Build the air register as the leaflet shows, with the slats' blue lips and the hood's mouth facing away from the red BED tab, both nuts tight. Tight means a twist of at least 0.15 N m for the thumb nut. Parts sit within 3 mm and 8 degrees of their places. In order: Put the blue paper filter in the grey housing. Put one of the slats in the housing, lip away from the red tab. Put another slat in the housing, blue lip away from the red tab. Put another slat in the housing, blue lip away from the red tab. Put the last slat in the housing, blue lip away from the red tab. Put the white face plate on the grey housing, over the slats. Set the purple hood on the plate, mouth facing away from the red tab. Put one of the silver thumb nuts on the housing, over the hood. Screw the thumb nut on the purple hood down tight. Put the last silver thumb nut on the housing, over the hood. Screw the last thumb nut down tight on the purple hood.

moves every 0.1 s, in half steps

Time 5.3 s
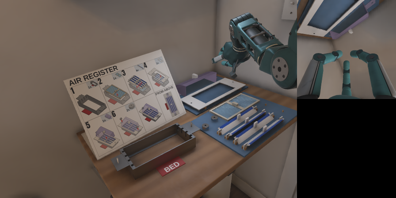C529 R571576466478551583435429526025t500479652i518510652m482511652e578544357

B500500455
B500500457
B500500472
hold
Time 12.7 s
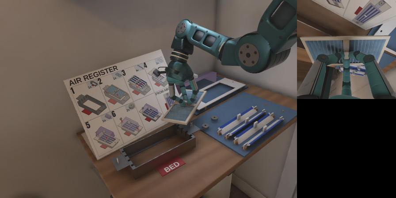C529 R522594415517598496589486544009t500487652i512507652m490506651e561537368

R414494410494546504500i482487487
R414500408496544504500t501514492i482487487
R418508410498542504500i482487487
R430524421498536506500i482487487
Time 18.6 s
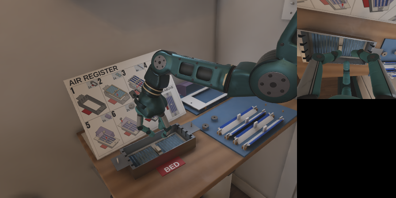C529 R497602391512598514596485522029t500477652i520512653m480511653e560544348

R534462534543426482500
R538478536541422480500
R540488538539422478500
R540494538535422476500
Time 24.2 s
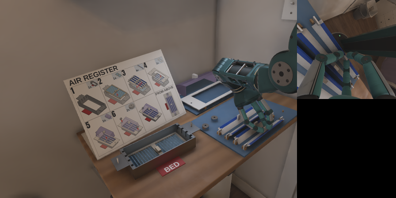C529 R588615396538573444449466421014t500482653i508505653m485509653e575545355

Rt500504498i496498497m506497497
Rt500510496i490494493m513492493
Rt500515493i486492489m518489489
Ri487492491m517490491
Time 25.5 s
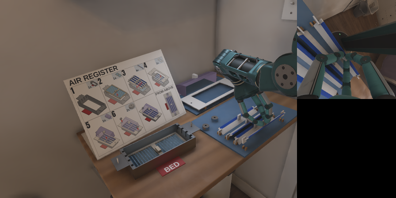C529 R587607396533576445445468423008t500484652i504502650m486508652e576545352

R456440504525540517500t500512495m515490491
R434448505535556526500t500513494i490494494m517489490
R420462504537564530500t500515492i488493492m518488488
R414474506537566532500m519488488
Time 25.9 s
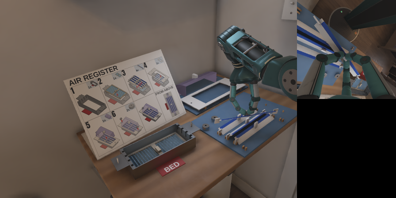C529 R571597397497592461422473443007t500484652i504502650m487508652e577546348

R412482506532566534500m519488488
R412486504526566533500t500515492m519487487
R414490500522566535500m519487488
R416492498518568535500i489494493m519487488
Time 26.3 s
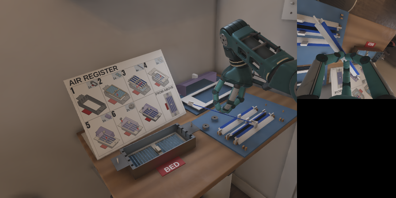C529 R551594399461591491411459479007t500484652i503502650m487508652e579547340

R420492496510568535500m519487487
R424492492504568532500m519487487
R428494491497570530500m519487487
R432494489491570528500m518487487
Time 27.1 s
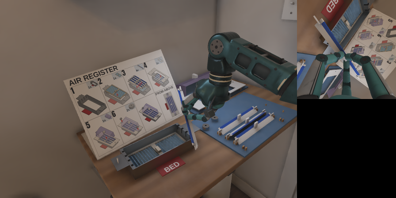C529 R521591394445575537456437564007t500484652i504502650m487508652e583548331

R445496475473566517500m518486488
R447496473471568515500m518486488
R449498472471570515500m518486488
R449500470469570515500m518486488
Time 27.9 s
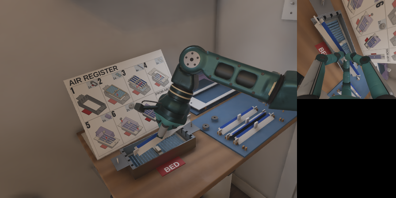C529 R500595380474586544547472584007t500484652i504502650m487508652e579548334

R483544487488528505500m518485487
R494536496m518485487
R502522500t499514493i494496496m516487489
Rt499512494i497498498m513488491
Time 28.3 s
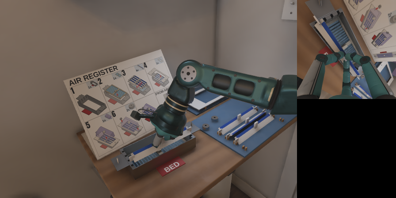C529 R499602379476587543554475580007t500484652i504502651m487508652e578548334

Rt499512494m514488491
Rt499512494m514488491
Rt499512494m514488491
Rt499512494m514488491
Rt499512494m514488491
Rt499513494m514488491
Rt499513494m514488491
Rt499513494m514488491
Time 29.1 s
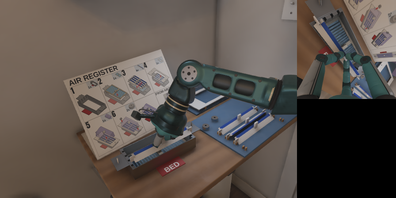C529 R499602379476587543554475580008t500484652i505503651m487508652e578548334

Rm514488491
R500508500500500502500m514488491
R500516502502500504500m514488491
R502520502m514488491
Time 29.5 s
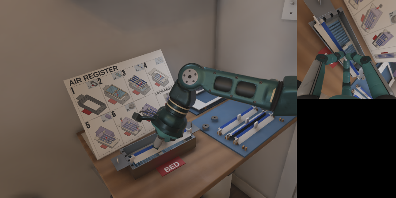C529 R499603379475587543554476580008t500484652i505503651m487508652e579548334

R502518500m514487491
R500518500m514487491
R500518500m514487491
R498520500t499513493m514487490
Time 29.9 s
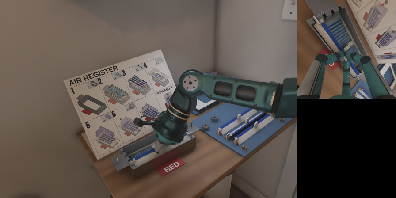C529 R499608379475586544554476580008t500484652i505503651m487508652e579548334

R500522500t499513493m514487490
R500514500t499513493m514487490
Rm514487491
R500500500m514487491
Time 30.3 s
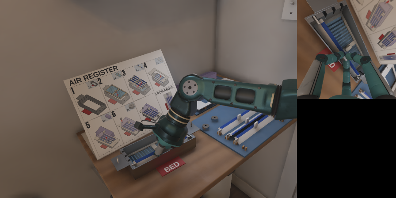C529 R499610379475586544554476580008t500484652i505503651m487508652e579548334

Rm514487491
Rt499513494m514487491
Rt499513494m514487491
Rt499513493m514487490
Rt499513493m514487490
Rt499510495i497498498m511490493
R500502500t500503499i499499500m504496498
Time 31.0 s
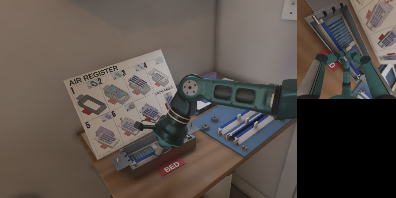C529 R499610379475586544554476580008t500484652i505503651m487508652e579548334

Rt500499500i501500500m499500500
Rt500499500i501501500m499501500
Rt500498500i502501500m499501500
Rt500498500i502501500m498501500
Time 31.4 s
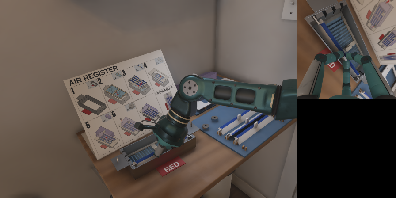C529 R499611379475586544554476580012t500482652i506504651m485509653e579548334

Rt500495500i507504500m495503500
Rt500494500i511507501m495503500
Rt500497500i511506501m497502500
Rt500501500
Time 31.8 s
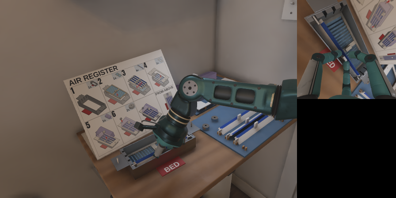C529 R499611379475586544554476580026t500476652i515509652m480511653e579548334

Rt500501500m501500500
R502492496t500501500
R504480492t500499500i501501500
R509464488502498500500i502501500m499500500
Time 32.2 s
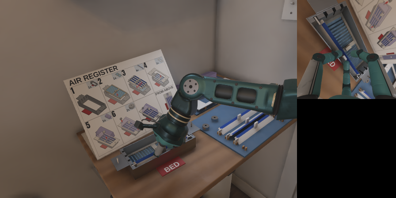C529 R499609379474586544554476580028t500478652i519511652m481511653e580548334

R515448485506494498500
R524444495518478493500
R537448514533456484500
R545462532543442478500
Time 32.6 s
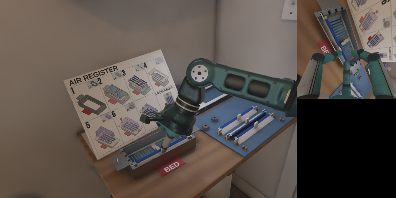C529 R504597378471581550538461584030t500477652i520512652m480512653e584548331

R544480544543436474500
R544496552539434470500
R543504556536436468500
R543510556530436465500
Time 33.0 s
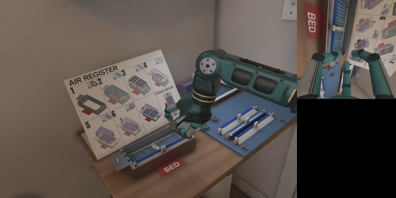C529 R514595389460572557487434574030t500477652i520512652m480512653e586548329

R543512556524436463500
R545514556516436463500
R547514556510436462500
R549514554506436462500
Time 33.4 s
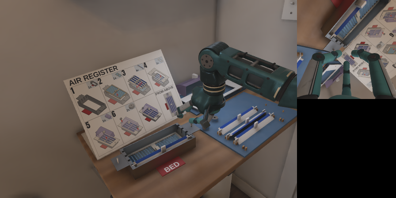C529 R524598401455577545438437547030t500477652i520512652m480512653e581548333

R552512553500436462500
R554510551494436464500
R556508547488436463500
R558506543482434465500
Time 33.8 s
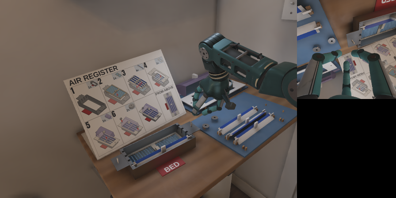C529 R536600411461590520410459511030t500477652i520512652m480512653e575547344

R558504539476434467500
R561500533471432469500
R563498527467432470500
R565496521463430472500
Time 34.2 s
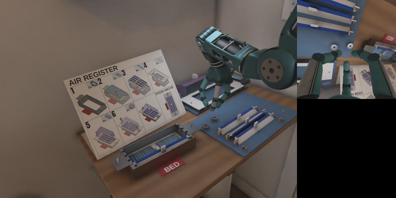C529 R548601417479597489406476475030t500477652i520512652m480512653e570542360

R565496515461430472500
R568498509457430474500
R566500503453430478500
R562508495455436480500
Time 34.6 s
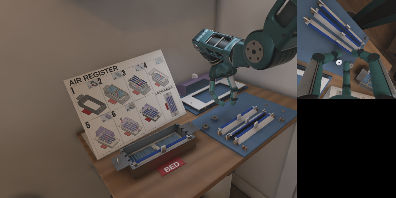C529 R566600419517587453430477432030t500477652i520512652m480512653e567536373

R557518487461446484500
R543526482472464491500
R525530481488484495500
R511524486
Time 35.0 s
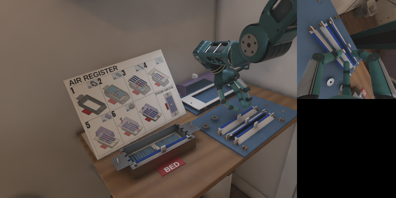C529 R576605415538573443448466421030t500477652i520512652m480512653e566534376

R502510492
R500502498
hold
hold
hold
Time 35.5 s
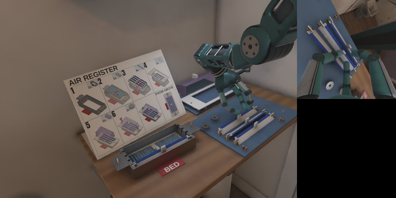C529 R576606415538573444448466421030t500477652i520512652m480512653e566535375

hold
R502512492500498500500
R505524484498498500500
R509528482
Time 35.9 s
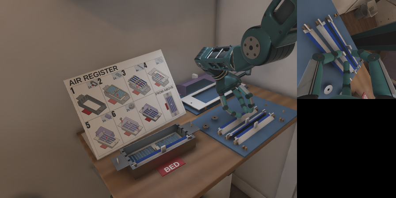C529 R577609413539573443449466421030t500477652i520512652m480512653e567535374

R509528484
R509524486
R506518490
R504512494
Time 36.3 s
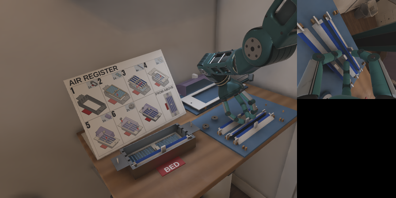C529 R579614410538573443449466421030t500477652i520512652m480512653e567536374

hold
hold
R500500500t500503500i498499500m503498500
Rt500505500i496498500m505497500
Rt500505500
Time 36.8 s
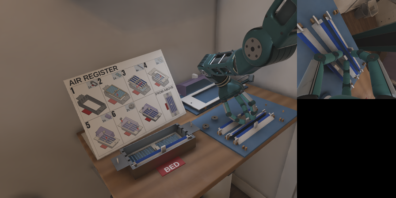C529 R579615410538573443449466421024t500480653i518511652m483510653e567536374

Rt500505500i496498500m505497500
Rt500505500i496498500m505497500
Rt500503500i496498500m502499500
Rt500500499i496498500m500500499
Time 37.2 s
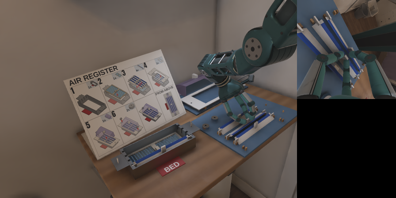C529 R579615410538573443449466421017t500483653i514508652m485509654e567536374

Rt500499499i496498500
Ri496498500
Ri496497500
Ri495497500
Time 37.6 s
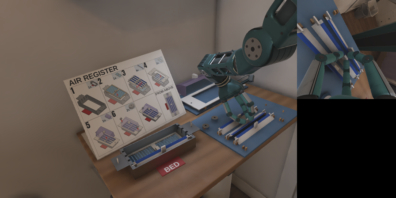C529 R579615410538573443449466421015t500482652i510506653m485509653e567536374

Ri495497500
Ri495497500
Rt500503499i496498497m504498498
Rt500507497i492495494m509495496
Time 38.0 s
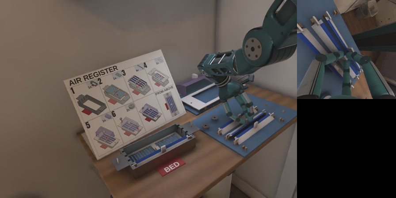C529 R579615410539573443449466421012t500482652i507504653m485509652e567536374

Rt500511495i488493491m514492493
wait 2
Ri490494494
hold
Ri491495494
hold
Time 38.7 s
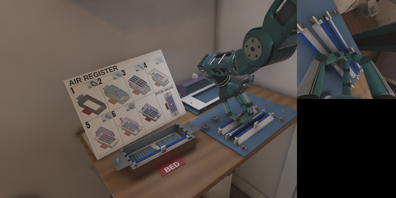C529 R579615410538573443449466421009t500484652i505503651m486508652e567536374

hold
R500486500
R500472498502500500500
R494456498506506504500
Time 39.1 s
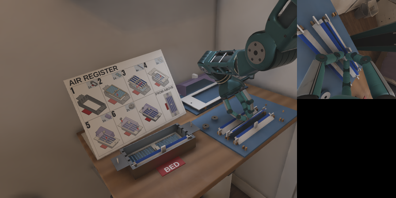C529 R579612410538573444449466421009t500484652i505503651m486508652e568537371

R482444495512516509500
R458440492523534517500t500511495m513492492
R437446485533552526500t500512494i489494493m515491491
R423460482533562532500t500514493i488493492m517490489
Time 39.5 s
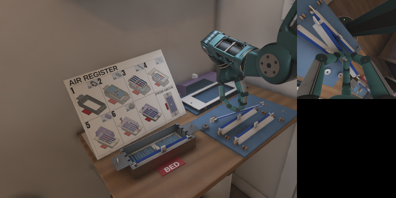C529 R568599408510588453432472432008t500484652i505503651m487508652e572542362

R415474480530566535500i487492491m518489489
R413484478526568535500
R415490478520568535500i488493492m517489489
R417494478514568535500
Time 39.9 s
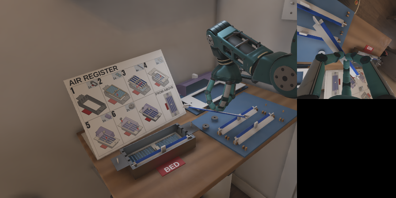C529 R548596404468592477414461466008t500484652i504503651m487508651e575545352

R419494476510570535500
R423494474504570532500
R429494475498570532500
R433496477493572528500
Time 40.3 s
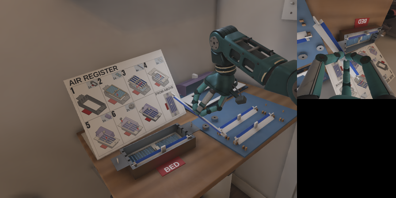C529 R531594399442581504419442510008t500484652i504503651m487508651e578547341

R437496477487572523500
R443496477481570519500
R447496477477570517500t500515492i489493493m517489489
R449496478475570515500
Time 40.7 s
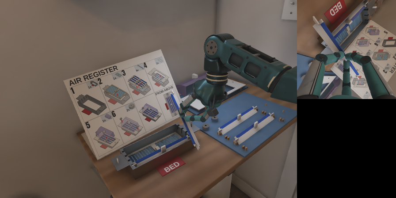C529 R518593394439575525446437556008t500484651i504503651m487508651e580548336

R449496478475570513500
R451496478474568509500i489493493m518489489
R453494480474568509500
R455496480474570509500
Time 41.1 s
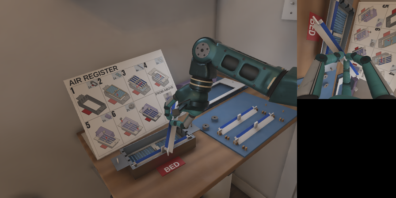C529 R507592390451578540487448585008t500484651i504503651m487508651e579548335

R455498480472572507500
R457500480472572507500i490493493m518488488
R459506482472572509500m518488488
R465522484474564509500m518488488
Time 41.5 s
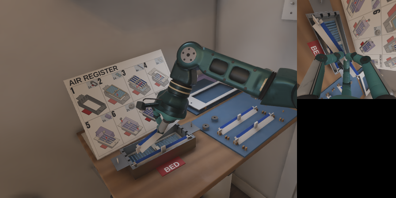C529 R499593386468584544532465588008t500484651i504503651m487508651e576548337

R473536487478552507500m518488488
R486540491488530503500i490493494m518488488
R496534498496510502500m518488488
R502520500500502502500t500513494i493495496m515490491
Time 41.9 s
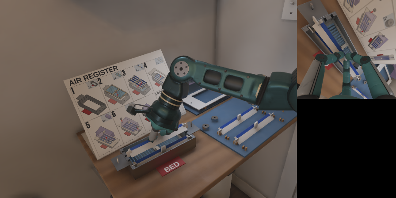C529 R496601384477587543554475580008t500484651i505503651m487508651e574547338

Rt500510495i495496497m512491493
Rm512491493
Ri494496496m513491492
Rt500511495i494496496m513491492
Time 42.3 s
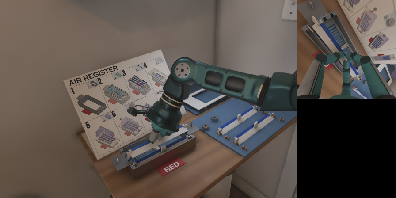C529 R496601384476587543554475580008t500484651i505503651m487508652e574547337

Ri494496496m513491492
Ri494496496m513491492
R500500500i494496496m513491492
Ri494496496m513491492
Rm513491492
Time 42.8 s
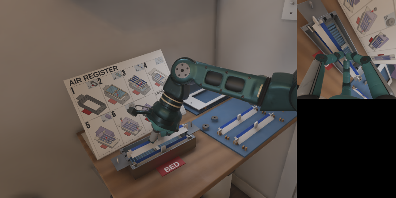C529 R496601384476587543554475580008t500484652i505503651m487508652e574547337

Rt500511494m513491492
R500502500504500504500m513491492
R500504500510500506500m513491492
R504508498516498509500m513491492
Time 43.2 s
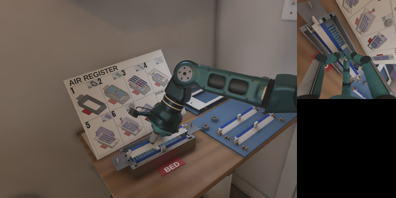C529 R496602384474585546555474579008t500484651i505503651m487508652e576548336

R504512498518498511500m513491492
R502516498514500509500m513491492
R500518500m513491492
R500518500502500502500m513490492
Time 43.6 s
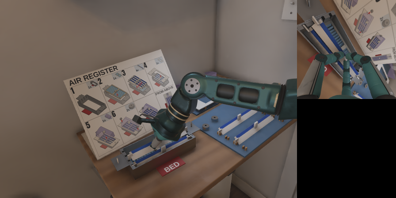C529 R496605384469579553556470577008t500484651i505503651m487508652e580548333

R500518500m513490492
R500522500m513490492
R500524500m513490492
R500514500m513490492
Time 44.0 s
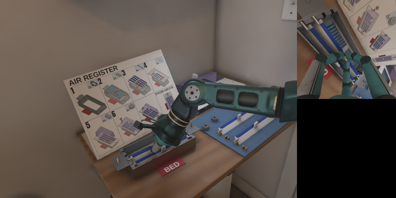C529 R496610384469579554556470577008t500484651i505503651m487508652e580548334

Rm513490492
Rm513490491
Rm513490491
Rm513490491
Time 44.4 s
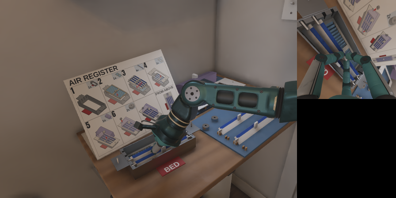C529 R496610384469579553556470577008t500484651i505503651m487508651e580548334

Rm513490492
Rm513490492
Rm513490492
R500502500t500509496i495497497m510493494
Rt500503499i498499499m504497498
R498502500t500499500i501500500m499500500
Rt500499500i501501500
